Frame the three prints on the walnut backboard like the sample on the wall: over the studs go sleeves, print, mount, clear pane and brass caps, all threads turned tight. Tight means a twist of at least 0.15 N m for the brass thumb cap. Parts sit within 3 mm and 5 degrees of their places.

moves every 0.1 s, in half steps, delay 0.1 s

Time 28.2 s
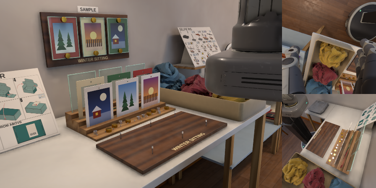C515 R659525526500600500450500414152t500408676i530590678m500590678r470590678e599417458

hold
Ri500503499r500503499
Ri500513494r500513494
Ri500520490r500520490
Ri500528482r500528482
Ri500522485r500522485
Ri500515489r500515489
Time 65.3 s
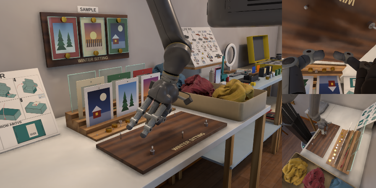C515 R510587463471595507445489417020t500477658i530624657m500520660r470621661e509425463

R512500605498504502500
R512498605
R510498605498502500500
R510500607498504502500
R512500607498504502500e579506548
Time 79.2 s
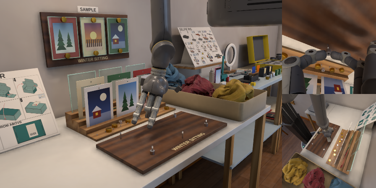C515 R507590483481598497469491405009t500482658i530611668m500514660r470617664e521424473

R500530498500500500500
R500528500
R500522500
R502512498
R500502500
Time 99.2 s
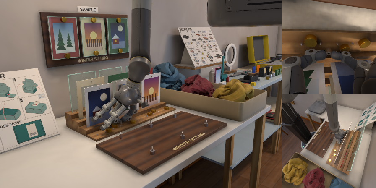C515 R474598498465593513435485426009t500482658i530624657m500514660r470625657e510438469

R500498500t500503499i500493506m500495498r500493506
R500492500i500492506r500492506
R500478500i500492506r500493505
R500460498i500492506r500493505
R501450484i500492505r500492505
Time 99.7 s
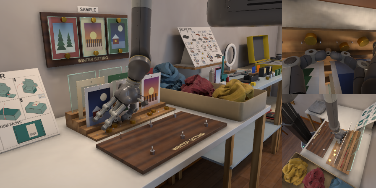C515 R474595498465593513435486426008t500482658i530613666m500513660r470614666e511433469

R504448466
R504462440i500497502r500494503
R506480416500502500500t500503498i500496502r500495503
R509494402
R508496396500500498500
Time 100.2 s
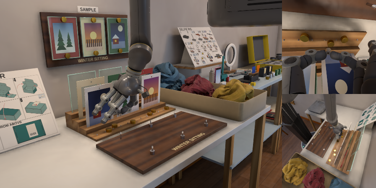C515 R475585482465593513434485426007t500482658i530605671m500513660r470605671e502423455

R509498398
R509498402502500498500
R508498420
R504500446
R504500472
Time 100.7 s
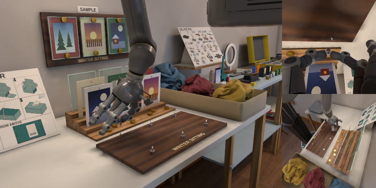C515 R478584457466593514434487426007t500482658i530603672m500513660r470603672e492422436

R503500490
hold
hold
R500502500500500498500
R498508502501500492500
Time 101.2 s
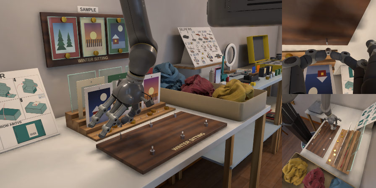C515 R478585455467593514434488426007t500482658i530603672m500513660r470603672e491422435

R498516500501500486500
R498522500501500484500
R498524500501500484500
R498522500501500490500
R500520500
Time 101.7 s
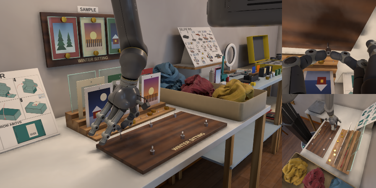C515 R478590455478597515433496426007t500482658i530603672m500513660r470603672e488426430

R500522500
R500526500
R500522500
R498516500
R500508500
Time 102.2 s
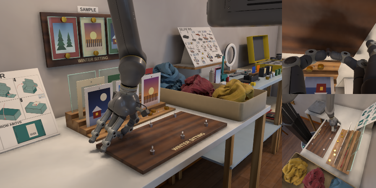C515 R478596455479597515433496426007t500482658i530603672m500513660r470603672e486432430

R500502500
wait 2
R500500500t500502499m500498499
R500502500t500501500m500499500
Rt500498500m500502500
Rt500497500m500503500
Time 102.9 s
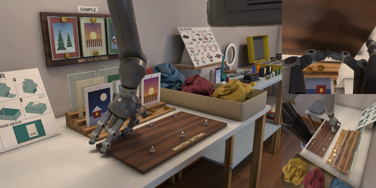C515 R478597455478597515433496426008t500482658i530603672m500513660r470603672e486432430

Rt500495500m500505500
Ri500509495m500506500r500509495
Rt500501500i500514491m500502500r500515490
R500492500t500494500i500516489m500508500r500515489
R500478500t500486501i500513490m500515500r500511491
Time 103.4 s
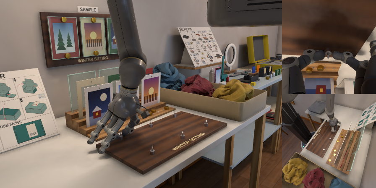C515 R478596455478597515433496426018t500478658i530615665m500519660r470616664e486432430

R502462502498508500500t500481507i500509493m500523512r500508493
R506450504496518502500t500476517m500521516
R511452511491536507500t500473516i500503498m500526515r500504497
R519464517487560513500t500471511m500525507
R520476522485578515500t500471504m500529503
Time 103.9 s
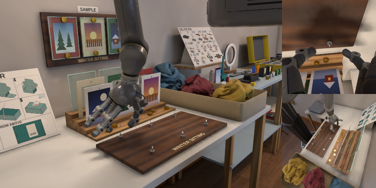C515 R480585457477596515415488449087t500445675i530624658m500555677r470625656e493420436

R522482524483588517500t500473502i500502498m500527501
R524484522481590519500t500480500
R524484524478590520500
R526486526478590520500
R524486526478588520500e572494579
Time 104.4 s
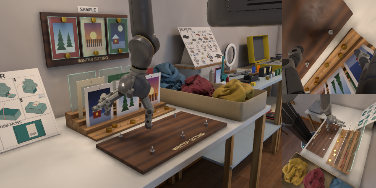C515 R487580464475595518412470536141t500417676i530623659m500581678r470625657e507415455

R524486522478588520500e579496578
R524484524478588522500
R524484526478588522500
R524484524478586522500
R516476521482580527500
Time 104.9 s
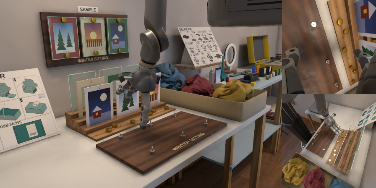C515 R493575471472594521479473594142t500416676i530623659m500582678r470625657e529415475

R507464519488570529500
R493454514496554532500
R473448506507538535500
R460460505517528537500
R454480505521524542500e515582539
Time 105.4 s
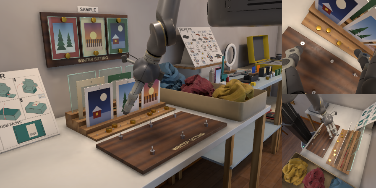C515 R489563475458583538534476591142t500416676i530623659m500582678r470625657e547419485

R452494504521522546500
R452500502519520545500e498624532
R450504502519518547500e471620514
R448510502520518552500e446622498
R446516502520516552500
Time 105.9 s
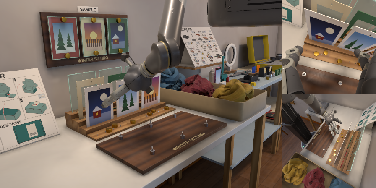C515 R475562477438551560562484577142t500416676i530623659m500582678r470625657e542449491

R450526502519512547500e455630481
R458534505517508545500e464624473
R455542507519504541500e492632473
R463546515520504534500
R473534514516500523500
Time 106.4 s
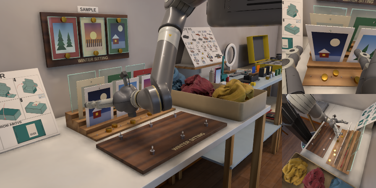C515 R463570481431513572572500569142t500416676i530623659m500582678r470625657e538483485

R483522509513498513500
R492512503
hold
hold
hold
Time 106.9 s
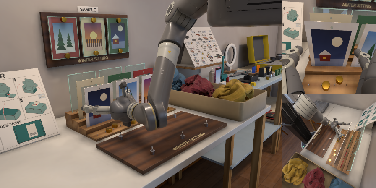C515 R460573482430505572572500570142t500416676i530623659m500582678r470625657e538489482

hold
hold
R498500498
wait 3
Ri500501499r500498502
Rt500498500i500494505m500503500r500490508
Rt500494500i500485511m500506500r500478515
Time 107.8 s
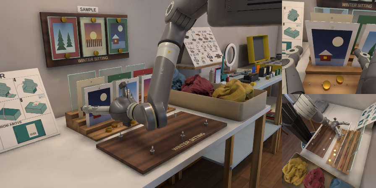C515 R460573482430505571572500570143t500416676i530622659m500582678r470624658e537489482

Rt500494500i500477515m500507500r500476516
Rt500494500i500481512m500506500r500476514
Ri500490505r500484508
Rt500498500i500499500
hold
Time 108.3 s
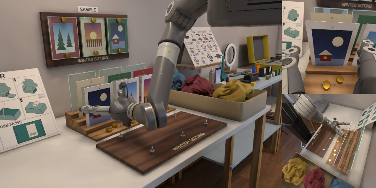C515 R460573482430505571572500570152t500408676i530592679m500591678r470593677e537489482

hold
R498500502t500505500i500495498m500495500r500495500
R496500506r500495500
R493500508m500496500r500495500
R491500509t500503500m500496500r500496500
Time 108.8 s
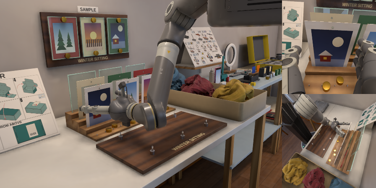C515 R459573483430505571572500570150t500412676i530584679m500586678r470585678e537489482

R491500509t500504500i500498499m500496500r500496500
R491500509t500501500i500501500m500501500r500501500
R491500511t500504501i500498500m500499500r500499500
R489500511t500499500i500500499m500501500r500501500
R489500511t500503501i500497500m500497500r500497500
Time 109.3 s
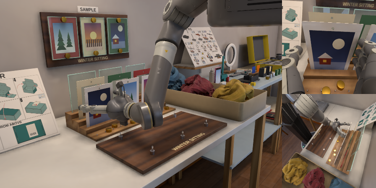C515 R456573486430505571572500570144t500416677i530583678m500583679r470583678e535488482

R491500509m500498500
R493502510t500500499m500501500r500501500
R495502510t500503500i500498500m500500501r500499500
R495500510t500499499i500499500m500501500r500500499
R497500508t500502500i500498500m500497500r500497500
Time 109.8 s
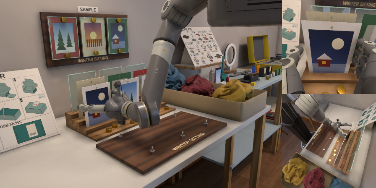C515 R454574489430505571572500570142t500417677i530581678m500582679r470581678e534487482

R498500506t500502501
R498500506t500499499i500501500m500500499r500501500
Rt500498499r500501500
hold
hold
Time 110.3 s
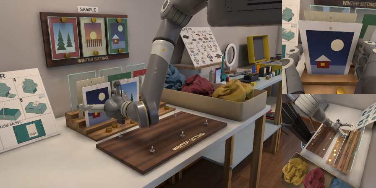C515 R454574489430505571572500570142t500417676i530582678m500582678r470582678e533486482

hold
hold
hold
R502498502
hold
R500500500
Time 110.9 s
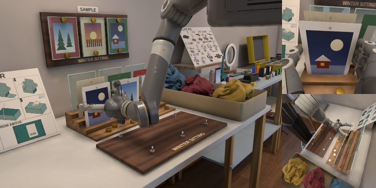C515 R454573490430505571572500570142t500416676i530582678m500582678r470582678e534486482

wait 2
Rt500506500i500495500m500495500r500495500
hold
Ri500495500m500495500r500495500
Rt500501501i500500501m500500501r500499500
Rt500505502i500499501m500499501r500498501
Rt500508503i500497501m500497501r500497501
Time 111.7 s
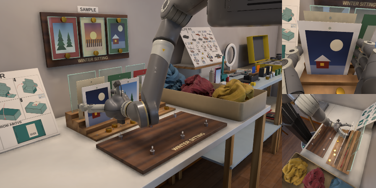C515 R454573490430505571572500570138t500418675i530579678m500579678r470579678e534486482

Rt500509503i500496501m500496501
R500496500t500509502i500495501m500495501r500495501
R500488500e496488502
R500470502e499476508
R500458500e507466515
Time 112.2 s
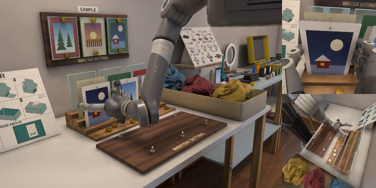C515 R454571490430505571571500570136t500420676i530579678m500579678r470579678e533483483

R509452493496500496500e509456517
R519450483493500491500e513440521
R538460471485500485500e518434521
R557474464478500478500e523428520
R570484479476500476500e525416518
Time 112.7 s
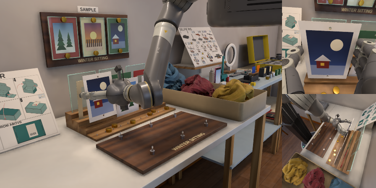C515 R462559484432522570571500570136t500419676i530579678m500579678r470579678e538466488

R576494500474502476500
R579502510472502474500
R581510516472500474500e512390495
R583514518474500474500e511394489
R581518518474502472500e519404487
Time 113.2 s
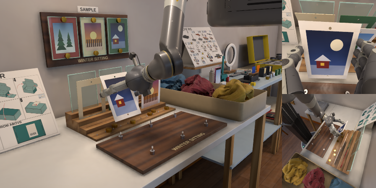C515 R482560485440551561571500570136t500419676i530579678m500579678r470579678e543438489

R581522520472502472500e519412483
R581524520472500472500
R581526518472500472500
R581526518472502472500
R579528520472502472500
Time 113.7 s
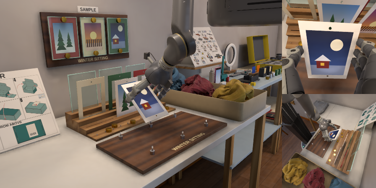C515 R506568490457578545572500569136t500419676i530579678m500579678r470579678e549418485

R579532520472500472500
R579534520472500472500
R579534520472500472500
R579534520474500474500
R577536520474502474500
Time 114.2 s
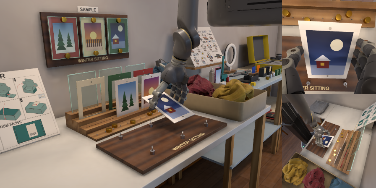C515 R531578495482596520572499569136t500419676i530579678m500579678r470579678e553413484

R573536519474502474500
R565532517478500476500
R549524514483500481500
R531516508489500487500
R514508503494500494500
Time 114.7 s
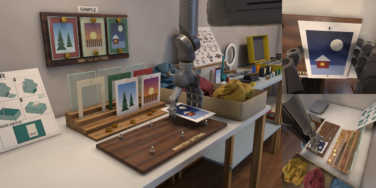C515 R546586499499600503572499569136t500419676i530579678m500579678r470579678e550419486

Rt500508502r500494502
R500500500
hold
hold
R498504500
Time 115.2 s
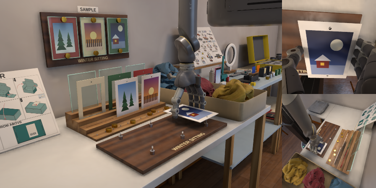C515 R547586499501600501572498569136t500419676i530578678m500578678r470578678e549419486

R498508500
R498512502
R498514502
R498514500
R498512500
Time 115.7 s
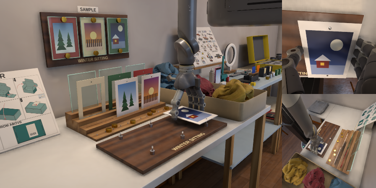C515 R547589499501600501572498569136t500419676i530578678m500578678r470578678e548423487

R500514500
R500514500
R500512500
R500508500
hold
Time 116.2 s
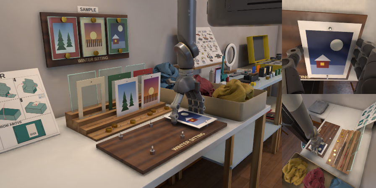C515 R547593499501600501572498569136t500419676i530578678m500578678r470578679e548426488

R500500500
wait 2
Rt500505501i500497501m500497501r500496501
R500498500t500502500i500499500m500499500r500499500
Rt500499500i500501500m500501500r500501500
R500498500t500498500i500503500m500503500r500503500
R500496500t500497500i500504500m500504500r500504500
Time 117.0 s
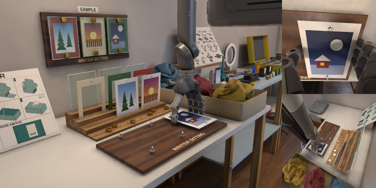C515 R547593499501600501572498569139t500417676i530580678m500580678r470580678e548426488

R500492500t500496500i500505500m500505500r500504500
R500482500498500500500t500496500r500504500
R500470498t500497500
R500464498i500501500m500501500
R500466500
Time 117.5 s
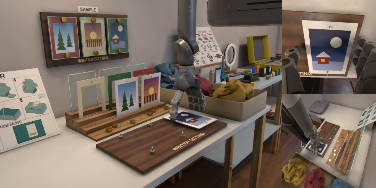C515 R547586499501600501572499569150t500412676i530585678m500585678r470585678e548420486

R500480500
hold
R500500502
hold
R498498500502500500500t500504500i500496500m500496500r500496500
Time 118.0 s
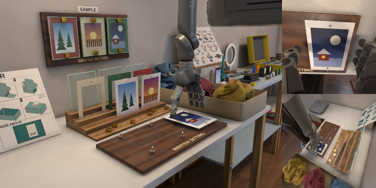C515 R547584499501600500572499569150t500412676i530586678m500586678r470585678e549417485

R492492499506500504500t500504501i500499500m500498500r500499500
R482484503511500511500t500503500i500498500m500497500r500498500
R466474504519500519500t500502500
R452462502526500526500t500504502i500497501m500498501r500498501
R444456504532500530500t500499500i500499500m500499500r500499500e556478500
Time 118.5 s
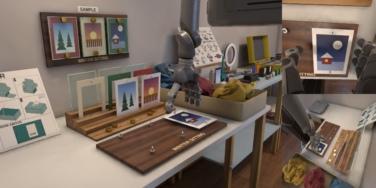C515 R539579500488598515572499569142t500417676i530582678m500582678r470582679e556412484

R437454505534500533500t500503501i500498500m500498500r500498500e556492504
R435454505536498535500t500499500i500501500m500501500r500501500e555506510
R437458505535498537500t500503500i500499500m500499500r500499500e553526518
R437464505535500537500t500499499i500500499m500501500r500500499e550546528
R435470507535500537500
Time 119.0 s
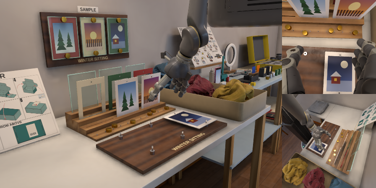C515 R521566502459580544572499569139t500419677i530581679m500581679r470581679e569415487

R435480505535498537500
R435488505536498535500i500501500r500501500
R437500507536500535500e528630532
R437510507536500535500e510640525
R437524509536500535500e489650515
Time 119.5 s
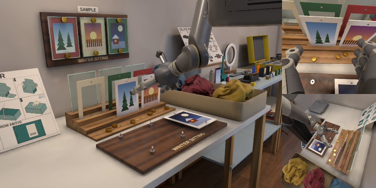C515 R503563505438545564572499569141t500417676i530582678m500581679r470582678e576445496

R439536510534500535500e472654502
R445544512532498532500e489650491
R455542517528498528500
R471532516521500520500
R483522511513500511500
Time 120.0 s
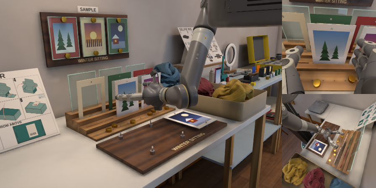C515 R489571509431509571572500570141t500417676i530582678m500581679r470582678e573480494

R492512505506500506500
hold
hold
hold
R496500504
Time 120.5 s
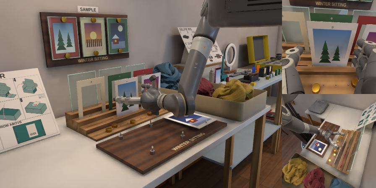C515 R488573510430505572572500570141t500417676i530582678m500581679r470582678e573483493

R491502507
R489502513
R485502517
R485500519
R485500517
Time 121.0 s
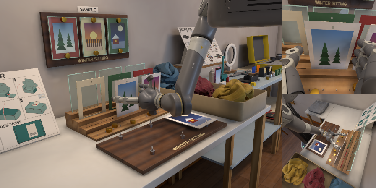C515 R485573514430505572572500570141t500417676i530582678m500581679r470582678e570483493

R489500515
R493502514
R495502512
R495500508
R498500506
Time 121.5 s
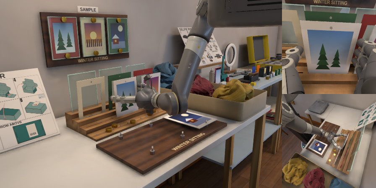C515 R482573518430505572572500570141t500417676i530582678m500581678r470582678e568482493

R500500506
hold
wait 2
Rt500505500i500495500m500496500r500495500
hold
Ri500495500r500495500
